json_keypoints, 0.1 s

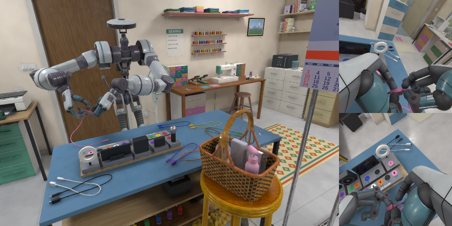R 676 -419 212, 8 76 -64, 66 -52 -54, 8, tips 24 38 133, 26 79 135, 8 54 93. L 682 -404 197, -28 -75 -60, -96 18 22, 0, tips 24 -43 133, 27 -70 136, 9 -56 79. Base. Camera 1830 -459 576, -84 42 -35, 46 89 -4
{"right": {"points": [666.5, -510.3, 288.3, 667.1, -411.1, 219.3, 685.8, -426.0, 204.0], "thumb": [24.1, 37.7, 132.9], "index": [26.3, 78.8, 135.0], "middle": [8.4, 54.2, 93.3]}, "left": {"points": [715.1, -314.0, 268.9, 672.4, -402.1, 198.8, 691.6, -405.6, 194.4], "thumb": [24.1, -43.5, 132.9], "index": [27.3, -69.7, 135.8], "middle": [8.9, -56.2, 78.5]}, "base": [0.0, 0.0, 0.000]}

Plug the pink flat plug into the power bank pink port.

{"right": {"points": [666.7, -510.2, 288.3, 669.2, -412.6, 217.7, 683.9, -424.3, 205.5], "thumb": [24.1, 41.2, 132.9], "index": [26.3, 74.1, 135.0], "middle": [8.4, 54.3, 93.1]}, "left": {"points": [715.0, -314.2, 269.0, 672.3, -402.3, 198.9, 691.4, -405.8, 194.5], "thumb": [25.1, -48.9, 130.6], "index": [28.5, -64.5, 132.7], "middle": [8.9, -55.7, 78.9]}}
